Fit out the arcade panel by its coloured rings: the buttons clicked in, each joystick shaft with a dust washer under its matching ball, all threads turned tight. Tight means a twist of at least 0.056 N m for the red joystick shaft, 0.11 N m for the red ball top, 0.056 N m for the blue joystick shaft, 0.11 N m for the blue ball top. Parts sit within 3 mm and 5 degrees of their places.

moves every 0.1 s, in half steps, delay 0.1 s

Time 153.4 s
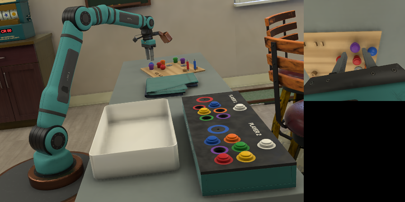C519 R483608773500600499451500587044

R499502498
hold
hold
hold
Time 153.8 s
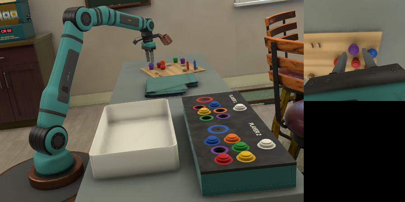C519 R483610774500600500451500587044

hold
hold
R499496496
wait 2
R498496497
hold
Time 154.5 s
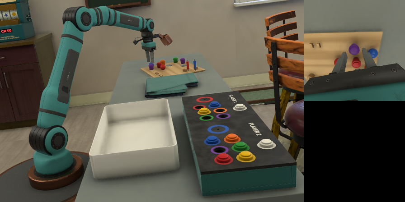C519 R483611774500600500451500587044

hold
R498510497
R499524498
R499532498
R499530498
R499518498
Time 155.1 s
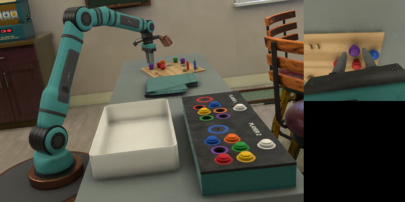C519 R483613773500600500451500587044

hold
hold
hold
R499498498500500500460
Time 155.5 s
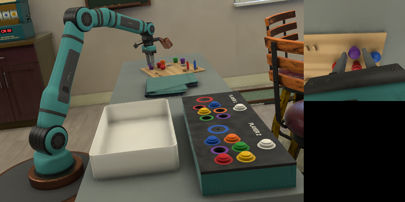C519 R483616773500600500451500587044

R499498498500500500460
R499498498500500500460
hold
R498482497
R499454496
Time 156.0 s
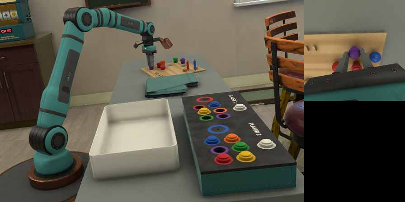C519 R483616773500600500451500587034

R501420480
R503392457
R508388425500498500500
R514402393
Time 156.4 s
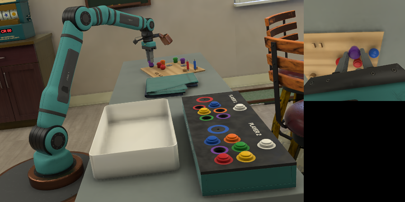C519 R484610772500600500451500587034

R517426369500496500500
R519452354
R519470347
R520484344499498498500
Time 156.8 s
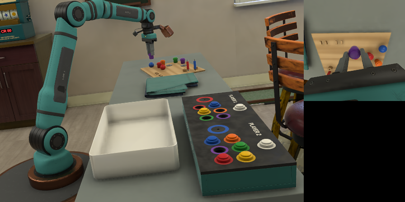C519 R486595754499600500450499586034

R520492341499498498500
R520494341499496498500
R519496339
R520496341
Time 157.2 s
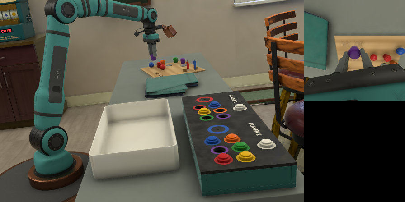C519 R490593730500600500449500586034

R520498341498498501500
R519496342498498501500
R519496342498496501500
R519496342
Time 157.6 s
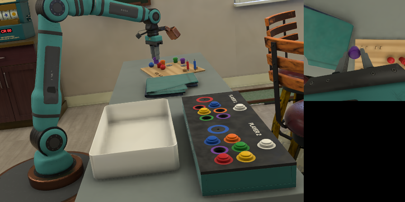C519 R494593705499600500448499585034

R519496339499496498500
R519498339
R520498341
R520498341500498500500
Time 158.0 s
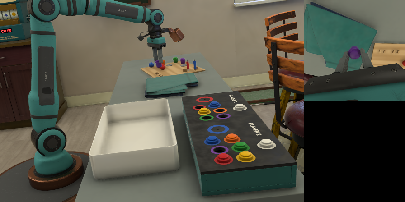C519 R497593681499600500446500584034

R520498341500496500500
R520496341
R520496341
R520498341497498499500
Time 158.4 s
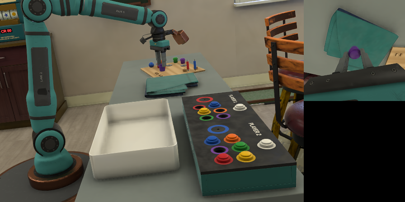C519 R501593656499600501445499583034

R520498341497498499500
R520498341497496499500
R520496341
R521496343
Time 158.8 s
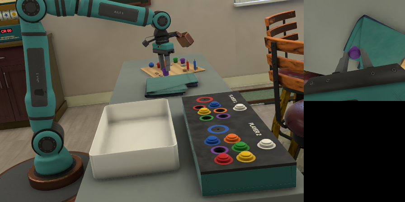C519 R504593635500600501444499583034

R521498343497498499500
R521498343497496499500
R520498341
R520498341500496500500
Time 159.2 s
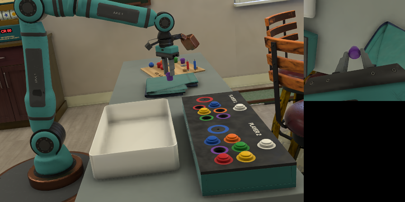C519 R508593610500600500443499582034

R520496341
R521496343
R521498343497498499500
R521498343
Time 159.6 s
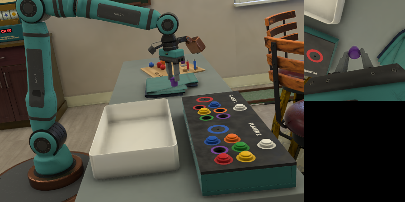C519 R511593583500600501441499581034

R521498343497496499500
R521498343
R521498343
R521498343498498501500
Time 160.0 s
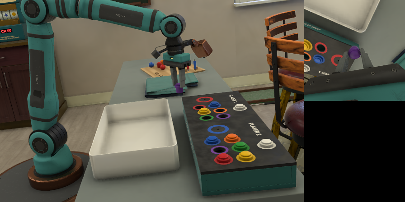C519 R515593558500600501440499580034

R521496343498496501500
R521498343
R520496344
R520498344499498498500
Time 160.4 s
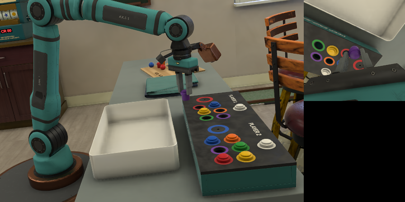C519 R518593537499600501439499579034

R520496344499498498500
R520496344499496498500
R520496344
R520498344
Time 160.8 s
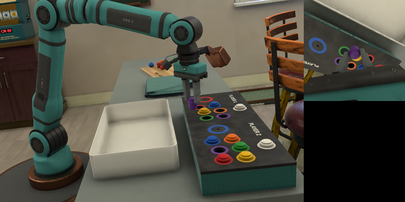C519 R522593509500600501438499578034

R520498344498498501500
R520498344498498501500
R520498344
R519498347497496499500
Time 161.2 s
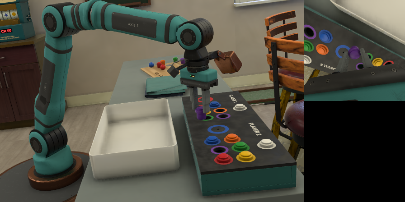C519 R526593485500600501436499577034

R519498347
R517502348
R516514368500498500500
R510532405500498500500
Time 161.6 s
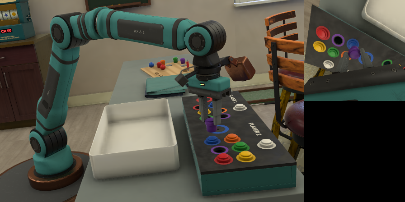C519 R529593463500600500435500576034

R505536446
R500524478
hold
hold
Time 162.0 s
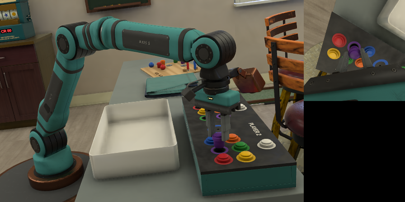C519 R531598448499600501435499576034

R498498501
hold
R498498501500498500500
hold
hold
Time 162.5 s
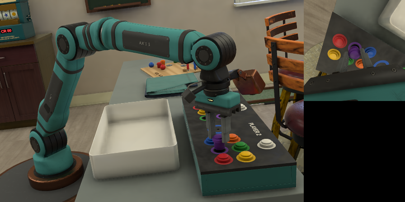C519 R531599448500600500434500575034

hold
R499500503
R499504503
R499512503
R497518502
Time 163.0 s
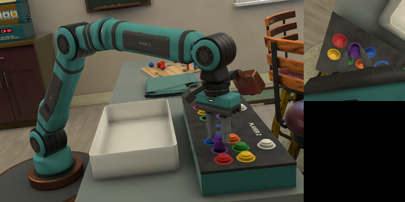C519 R532599448500600500434499575034

R497528502
R497538502
R498546501
R498544501
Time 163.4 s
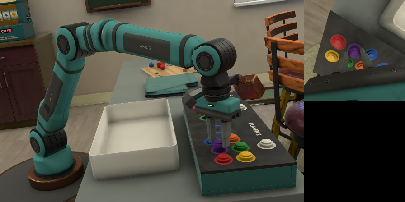C519 R531603448499600500434499575034

R498538501
R500540500
R500542500
R500538500
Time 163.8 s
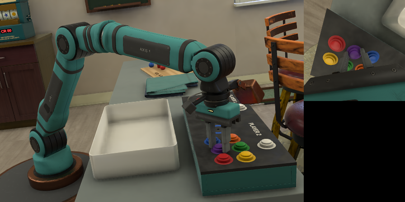C519 R531606448500600500434500575034

R500518500
R500498500
R500492500
R498492501
hold
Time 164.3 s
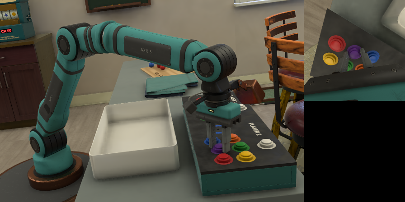C519 R531606448499600501434499575034

R498492501
hold
R498492501
hold
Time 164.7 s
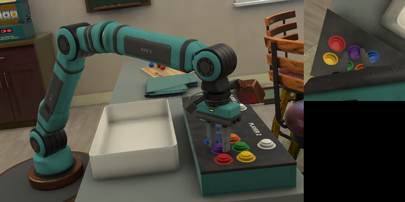C519 R531606448499600500434499575034

hold
R498482501
R498470501
R498458501
R498456501
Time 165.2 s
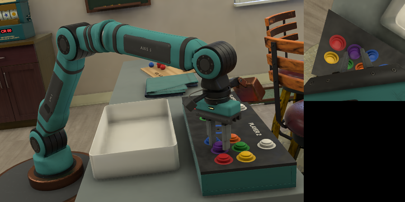C519 R531603448499600500434499575034

R498466501
hold
hold
hold
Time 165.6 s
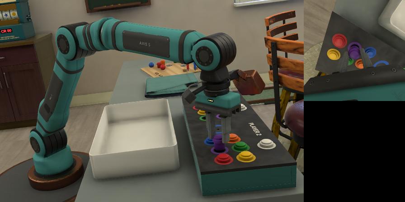C519 R531599448500600500434499575034

hold
hold
hold
R498494504
R496494505
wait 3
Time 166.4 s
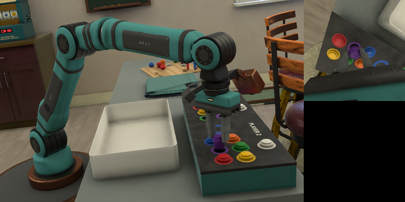C519 R531599448500600500434500575034

R498502501
R498506501
R498514501
R498518501
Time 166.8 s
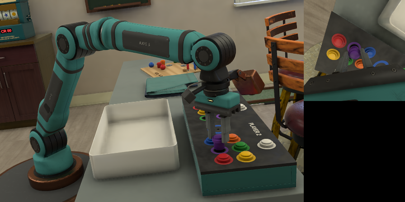C519 R531599448500600500434500575034

R497528502
R497538502
R498544504
R499544503
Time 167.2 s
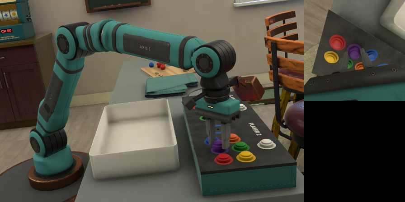C519 R531604448500600500434500575034

R499540503
R498542504
R497544502
hold
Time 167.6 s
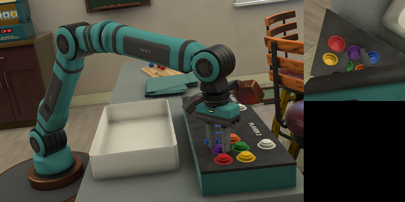C519 R531606448501600499434501575034

hold
R498544504
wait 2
R498518504
R498496504
R498490504
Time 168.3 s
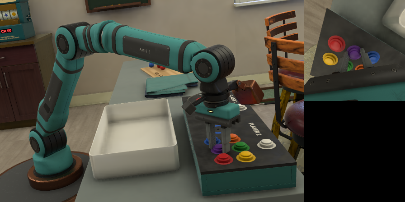C519 R531606448501600499434501575034

R498488504
hold
hold
hold
R498488504501502502511
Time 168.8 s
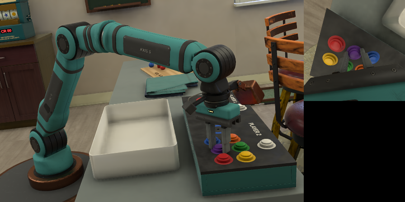C519 R531606448500600499434501575034

hold
hold
hold
R498484501
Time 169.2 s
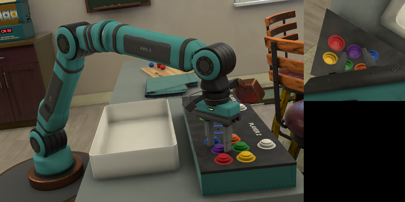C519 R531605448499600500434500575045

R498456504
R495438529
R491436570
R488452613
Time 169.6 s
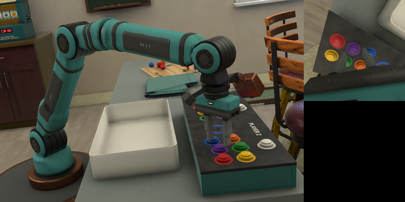C519 R531600450499600500434500575045

R484472640500502500500
R483486650
R483494652502504499500
R484496654
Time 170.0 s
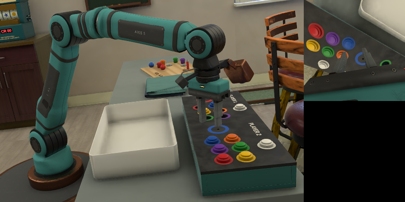C519 R529596468499600500435500576045

R482496655
R483496657500502500500
R482496655500504500500
R484496654
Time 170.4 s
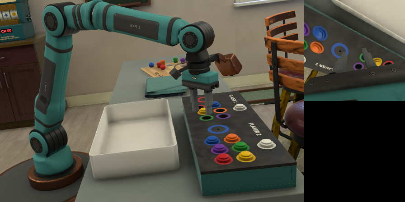C519 R527596494499600500436500577045

R484496654
R484496654502502499500
R482496655
R484496654502502499500
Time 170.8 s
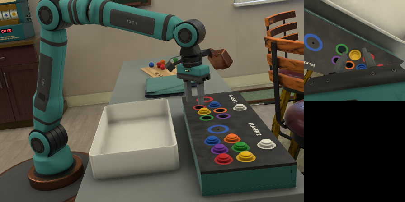C519 R524595515499600500437500578045

R484496654500504500500
R484496654
R482496655
R482498655502502499500
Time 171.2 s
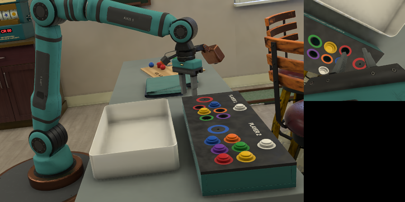C519 R522595542499600499439500579045

R484496654502502499500
R484498654
R484498654502504499500
R484498654
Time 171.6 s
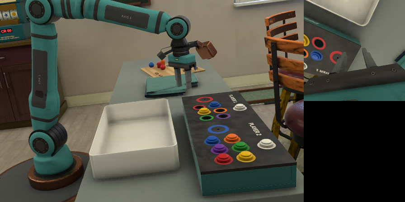C519 R519595566500600499439500579045

R482496655
R484496654
R484498654501502502500
R484498654501504502500
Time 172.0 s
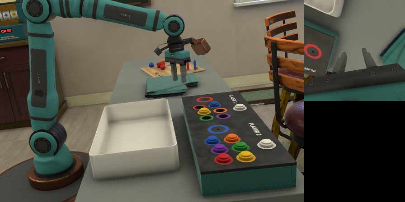C519 R517595590500600499440500580045

R484498654
R484496654502504499500
R484496654
R484498654
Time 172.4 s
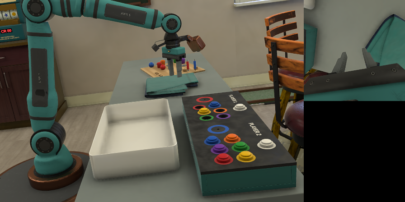C519 R514595614499600499442500581045

R484498654502502499500
R484498654
R484498654502504499500
R484498654
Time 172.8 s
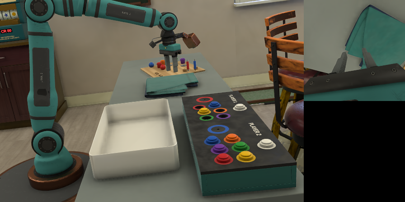C519 R512595635500600499443501582045

R485498653
R485498653501502502500
R485498653501502502500
R485498653501504502500
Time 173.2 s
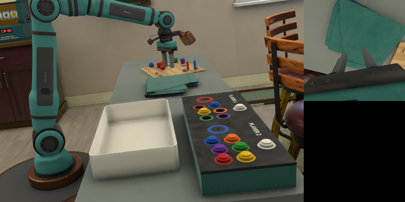C519 R509595661500600499444501583045

R485498653
R483496652
R483498652502502499500
R483498652
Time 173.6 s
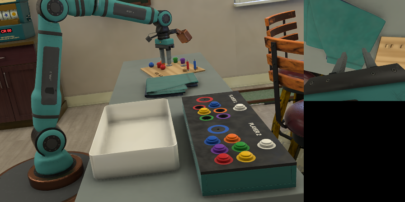C519 R506595685499600499445501584045

R484498651502504499500
R485496653
R484498651503504501500
R484498651
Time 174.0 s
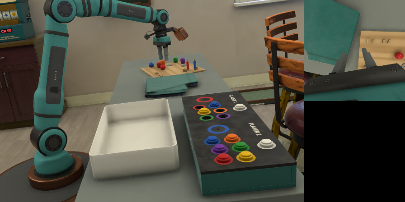C519 R504595709500600499447501585045

R484498651
R484496651502502499500
R483496652
R483498652500504500500
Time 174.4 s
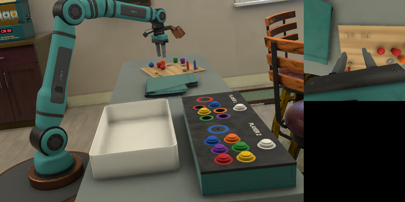C519 R502595733500600499448500585045

R484498651
R484502651501504502500
R483508650
R483526642503502501500
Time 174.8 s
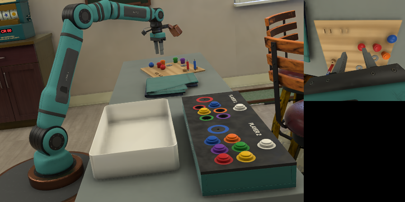C519 R499596757500600499449501586045

R484550630502502499500
R489568600
R491576566502504499500
R495562532
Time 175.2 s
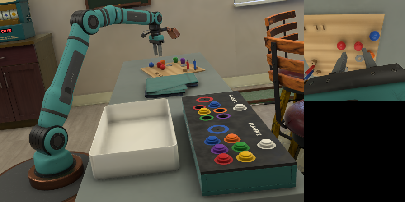C519 R497604777500600499450501587045

R496538512
hold
hold
hold
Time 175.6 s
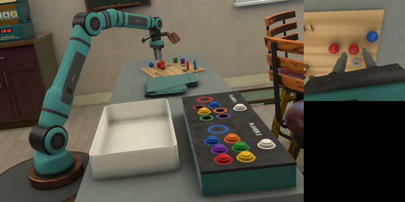C519 R497610780500600500451500587045

hold
hold
hold
R499496496
R501496494
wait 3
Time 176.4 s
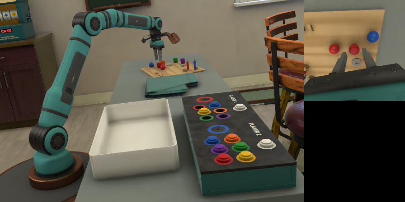C519 R497610779500600500451500587045

R499510498
R499524498
R499532498
R499530498
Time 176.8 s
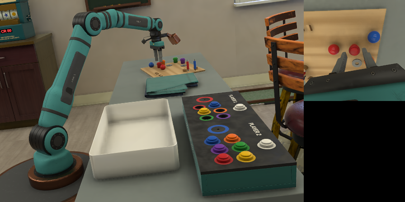C519 R497613779500600500451500587045

R498518497
hold
hold
R499498498
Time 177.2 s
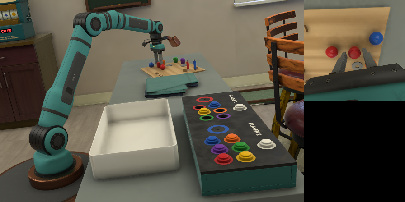C519 R497616779500600500451500587045

R497498499500500500460
R497498499500500500460
R497496499500500500466
hold
